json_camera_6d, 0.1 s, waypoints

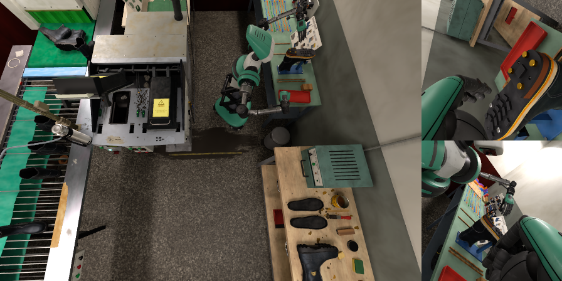R 585 -365 1377, 26 -15 95, 2 -99 -16, 0, tips 21 44 80, 17 48 124, 6 44 74, -10 40 66, -22 39 60. L 888 -1047 1653, 44 29 85, 1 -95 32, 96, tips 15 12 123, 21 -106 124, 4 -106 126, -12 -107 121, -28 -103 103. Base. Camera 2448, 1 -27 -96
{"right": {"position": [0.585, -0.365, 1.377], "rotation": [-0.964, -0.060, 0.258, 0.019, -0.987, -0.159], "gripper": 0.000, "thumb": [0.021, 0.044, 0.080], "index": [0.017, 0.048, 0.124], "middle": [0.006, 0.044, 0.074], "ring": [-0.010, 0.040, 0.066], "little": [-0.022, 0.039, 0.060]}, "left": {"position": [0.888, -1.047, 1.653], "rotation": [-0.897, 0.135, 0.421, 0.007, -0.948, 0.317], "gripper": 0.096, "thumb": [0.015, 0.012, 0.123], "index": [0.021, -0.106, 0.124], "middle": [0.004, -0.106, 0.126], "ring": [-0.012, -0.107, 0.121], "little": [-0.028, -0.103, 0.103]}, "base": [0.000, 0.000, 0.000]}

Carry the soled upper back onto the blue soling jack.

{"right": {"position": [0.586, -0.364, 1.377], "rotation": [-0.964, -0.070, 0.257, 0.027, -0.986, -0.166], "gripper": 0.000, "thumb": [0.022, 0.044, 0.080], "index": [0.017, 0.047, 0.125], "middle": [0.006, 0.044, 0.074], "ring": [-0.010, 0.040, 0.066], "little": [-0.022, 0.039, 0.060]}, "left": {"position": [0.882, -1.064, 1.655], "rotation": [-0.900, 0.134, 0.416, 0.005, -0.949, 0.316], "gripper": 0.096, "thumb": [0.015, 0.011, 0.123], "index": [0.022, -0.106, 0.124], "middle": [0.004, -0.106, 0.126], "ring": [-0.012, -0.106, 0.121], "little": [-0.028, -0.104, 0.102]}, "base": [0.000, 0.000, 0.000]}
